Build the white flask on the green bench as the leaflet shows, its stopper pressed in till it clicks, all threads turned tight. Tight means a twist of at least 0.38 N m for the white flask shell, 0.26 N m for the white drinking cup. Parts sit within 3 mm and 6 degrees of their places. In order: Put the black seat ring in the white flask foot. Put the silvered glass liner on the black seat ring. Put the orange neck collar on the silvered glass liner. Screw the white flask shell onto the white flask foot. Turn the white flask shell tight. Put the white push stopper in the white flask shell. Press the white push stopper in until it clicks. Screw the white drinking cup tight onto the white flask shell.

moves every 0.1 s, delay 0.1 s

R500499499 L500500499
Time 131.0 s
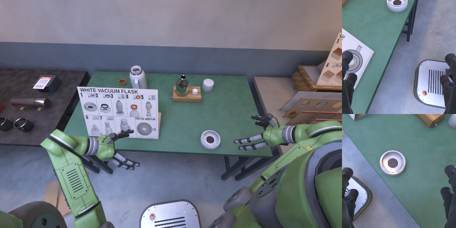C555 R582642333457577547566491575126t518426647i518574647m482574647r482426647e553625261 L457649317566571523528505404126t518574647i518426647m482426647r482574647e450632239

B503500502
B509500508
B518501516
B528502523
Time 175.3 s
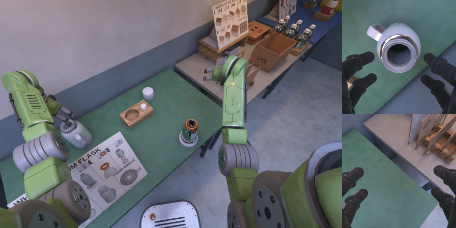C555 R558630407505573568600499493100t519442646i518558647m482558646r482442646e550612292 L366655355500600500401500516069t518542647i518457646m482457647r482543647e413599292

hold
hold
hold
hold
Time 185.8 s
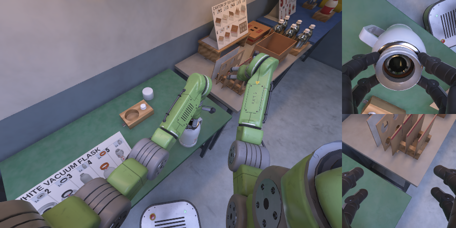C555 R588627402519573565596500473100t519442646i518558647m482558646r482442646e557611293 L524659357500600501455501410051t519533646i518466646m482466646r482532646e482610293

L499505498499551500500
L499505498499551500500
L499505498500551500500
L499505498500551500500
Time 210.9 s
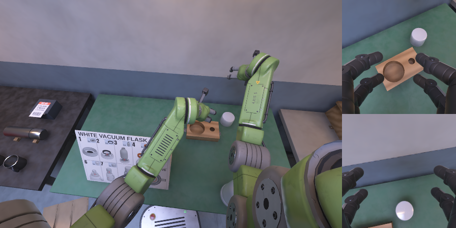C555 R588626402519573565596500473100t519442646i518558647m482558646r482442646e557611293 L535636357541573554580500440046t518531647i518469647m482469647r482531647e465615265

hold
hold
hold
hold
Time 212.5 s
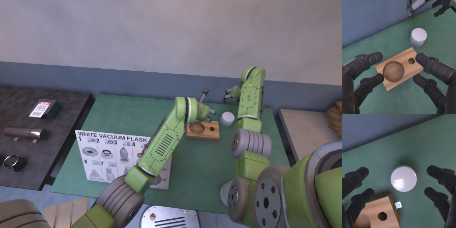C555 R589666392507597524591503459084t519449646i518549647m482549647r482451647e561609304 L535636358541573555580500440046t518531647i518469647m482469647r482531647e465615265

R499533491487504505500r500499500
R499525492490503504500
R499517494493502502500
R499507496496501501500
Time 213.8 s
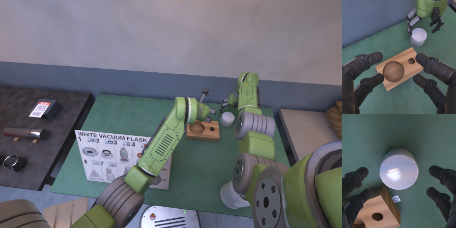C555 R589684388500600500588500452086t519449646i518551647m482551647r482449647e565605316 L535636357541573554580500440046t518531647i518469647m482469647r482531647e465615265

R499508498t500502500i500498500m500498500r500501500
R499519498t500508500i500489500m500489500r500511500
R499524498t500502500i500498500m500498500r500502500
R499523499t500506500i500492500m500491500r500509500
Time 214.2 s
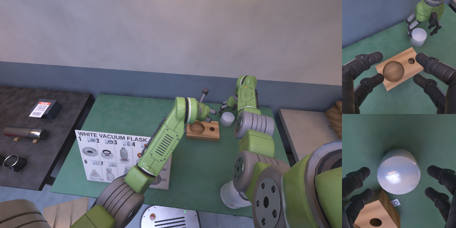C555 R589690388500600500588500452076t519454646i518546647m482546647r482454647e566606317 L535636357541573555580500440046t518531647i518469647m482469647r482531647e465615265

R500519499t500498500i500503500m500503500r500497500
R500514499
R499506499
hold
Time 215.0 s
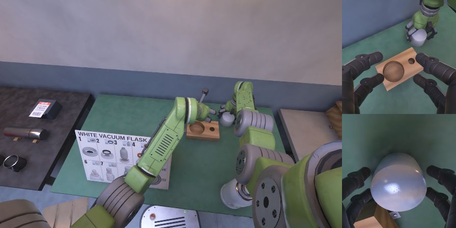C555 R589698388500600500588500452079t519452646i518547647m482547647r482452647e566607319 L535636357541573554580500440046t518531647i518469647m482469647r482531647e465615265

Rt500512500i500488500m500488500r500512500
Rt500510500i500489500m500489500r500512500
Ri500489499m500488499r500511499
Rt500520496i500471493m500469493r500528493
Rt500532491i500456485m500453484r500544485
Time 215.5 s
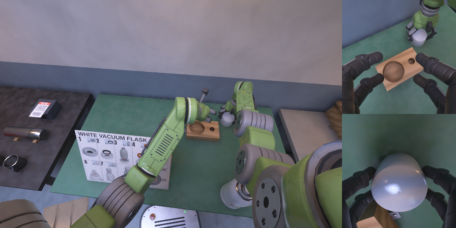C555 R589698388500600500588500452062t519461647i518539647m482541647r482460647e566607319 L535636357541573554580500440046t518531647i518469647m482469647r482531647e465615265

Rt500533490i500455484m500453483r500546484
R499496498i500456484r500545484
R499483498t499531490
R500469497
R501457492
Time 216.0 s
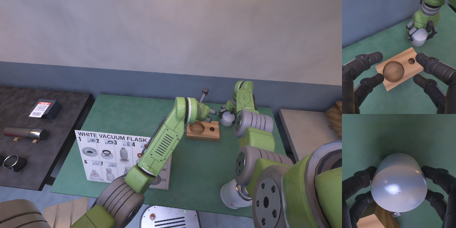C555 R589693387500600500588500452060t520463646i518538646m482540647r482461646e566607316 L535636357541573554580500440046t518531647i518469647m482469647r482531647e465615264

R501452486500501500500
R501450482
R502451481499502500500
R503451482
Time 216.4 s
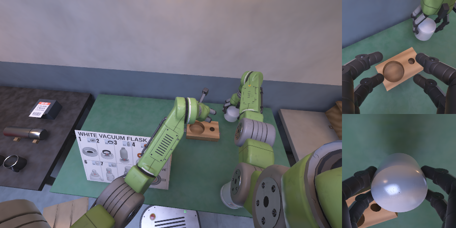C555 R589676383500600501587500451059t520463646i518538646m482540646r482461646e564606309 L535636357541573554580500440046t518531647i518469647m482469647r482531647e465615265

R503451482
R503451482498501500500
R503451483498502500500
R503452484
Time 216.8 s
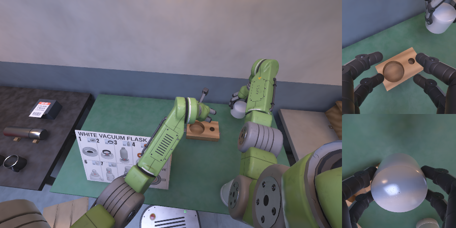C555 R591655376501600501586500450059t520463646i518538646m482540646r482461646e563600303 L535636358541573554580500440046t518531647i518469647m482469647r482531647e465615265

R503455485499501501500
R502464488499501501500
R502474491499501500500
R501486495
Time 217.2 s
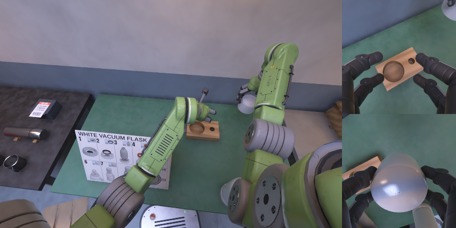C555 R592636370500600501586501448059t520463646i518538646m482540646r482461646e564591300 L535636358541573554580500440046t518531647i518469647m482469647r482531647e465615265

R500494498
hold
hold
hold
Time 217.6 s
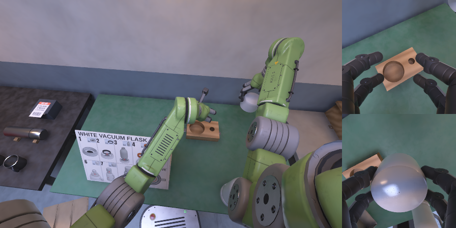C555 R593633369500600500585500448059t520463646i518538646m482540646r482461646e564588299 L535636358541573554580500440046t518531647i518469647m482469647r482531647e465615265

hold
R499499497
hold
hold
hold
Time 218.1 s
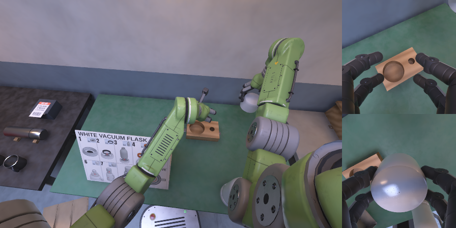C555 R593633369500600500585500448059t520463646i518538646m482540646r482461646e564589299 L535636358541573554580500440046t518531647i518469647m482469647r482531647e465615265

Ri501456484m501454483r501544484 B498501500
Ri501456484m501454483r501544484 B491503500
R498498497i501456484m501454483r501544484 B481507500
Ri501456484m501453483r501544484 B471511500
Ri501456484m501453483r501544484 B462514500
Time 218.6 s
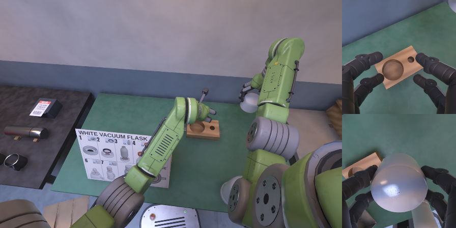C555 R593634368500600500585500448059t520463646i518538646m482540646r482461646e563588296 L535637356541574554580500440046t518531647i518469647m482469647r482531647e465615262

Ri501456484m501453483r502544485 B454516501
Ri502456484m502454483r502544485 B447519501
Ri502456484m502454483r502544484 B442521500
Ri502456484m502453483r502544484 B439522500
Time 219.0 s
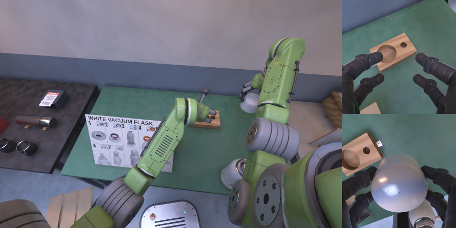C555 R593633368500600500585500448059t520463646i518538646m482540646r482461646e564588298 L535636357541573554580500440046t518531647i518469647m482469647r482531647e465615264

Ri502456484m502453483r502544484 B438523500
Ri502456484m502453483r502544485 B437523501
Ri502456484m502454483r502544485 B438522501
Ri502456484m502454483r502544485 B441521500
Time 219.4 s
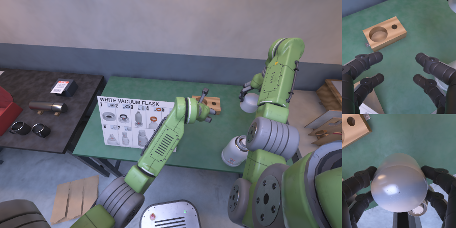C555 R593633369500600500585500448059t520463646i518538646m482540646r482461646e564589299 L535636357541573554580500440046t518531647i518469647m482469647r482531647e465615265

Ri502456484m502453483r502544484 B447520500
Rt498530491i502456484m502453483r502544484 B453517500
Ri502456484m502453483r502544485 B460514500
Ri502456484m502453483r502544485 B468512500
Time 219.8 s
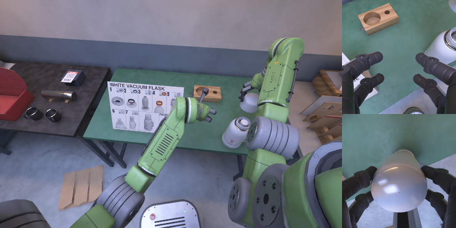C555 R593632370500600501585500448059t519463646i518538646m482540646r482461646e564589301 L535636359541573555580500440046t518531647i518469647m482469647r482531647e466615267

Ri502456484m502453483r502544485 B478509501
Ri502456484m502453483r502544485 B488504500
Ri502456484m502453483r502544485
Ri502456484m502453483r502544485
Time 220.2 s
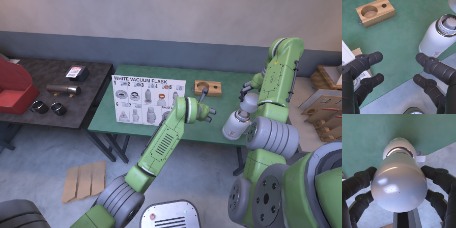C555 R593632370500600501585500448060t519463646i518538646m482540646r482461646e565589301 L535636359541573555580500440046t518531647i518469647m482469647r482531647e466615267

Ri502456484m502453483r502544485
Ri502456484m502453483r502544485
Ri502456484m502453483r502544485
Ri502456484m502453483r502544485
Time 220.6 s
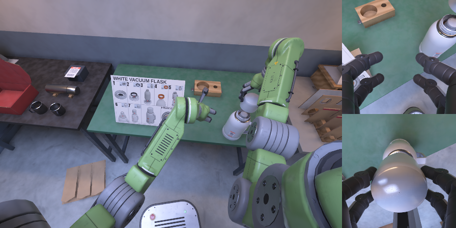C555 R593634369500600500585500448060t519463646i518538646m482540646r482461646e564588298 L535636357541573554580500440046t518531647i518469647m482469647r482531647e465615264

Ri502456484m502453483r502544485
Ri502456484m502453483r502544485
Ri502456484m502453483r502544485
Ri502456484m502453483r502544485
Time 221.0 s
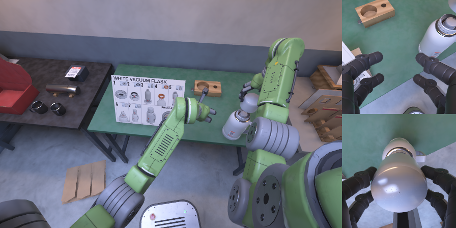C555 R593633369500600500585500448060t519463646i518538646m482540646r482461646e564589300 L535636358541573555580500440046t518531647i518469647m482469647r482531647e466615265

R499504498i502456484m502453483r502544485
R498514495i502456484m502453483r502544485
R498521494i502456484m502453483r502544485
R498522496i502456484m502453483r502544485
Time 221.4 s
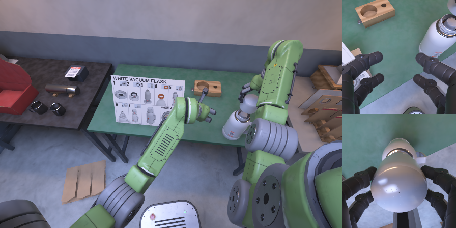C555 R593636368500600500585500448060t519463646i518538646m482540646r482461646e564590298 L535636357541573554580500440046t518531647i518469647m482469647r482531647e465615264

R499516498i502456484m502453483r502544485
R499507499i502456484m502453483r502544485
Ri502456484m502453483r502544485
Ri502456484m502453483r502544485
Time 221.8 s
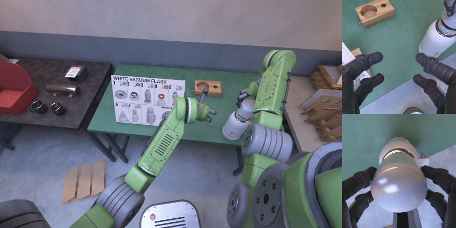C555 R593643368500600500585500448060t519463646i518538646m482540646r482461646e563595298 L535636358541573554580500440046t518531647i518469647m482469647r482531647e465615265

Ri502456484m502453483r502544485
R499502498i502456484m502453483r502544485
R500508499i502456484m502453483r502544485
R501513500i502456484m502453483r502544485
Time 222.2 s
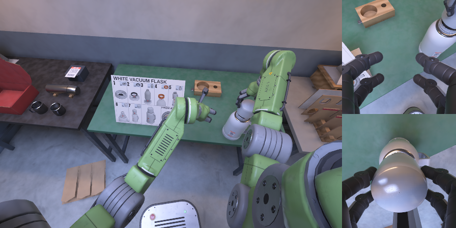C555 R593644368500600500585500448060t519463646i518538646m482540646r482461646e563595297 L535636358541573554580500440046t518531647i518469647m482469647r482531647e465615265

R500514500i502456484m502453483r502544485
R499513499i502456484m502453483r502544485
R499509499i502456484m502453483r502544485
R499505498i502456484m502453483r502544485
